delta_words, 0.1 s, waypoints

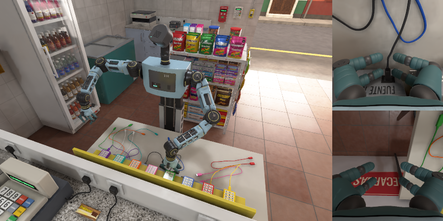R -594 902 1032, -5 100 -7, 94 2 -34, 47, tips 19 -32 115, 19 32 115, -19 32 115, -19 -31 115. L 29 994 665, 0 100 0, 92 0 -39, 17, tips 19 17 109, 19 -16 109, -19 -16 109, -19 16 109. Base. Camera 1013, 0 61 80, 100 0 0

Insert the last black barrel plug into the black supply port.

R near 1 ccw 1 close 1t500500500i500500500m500499500r500500500 L right 0 tipaway 0 open 1t500500500i500499500m500499500r500501500 B500500500
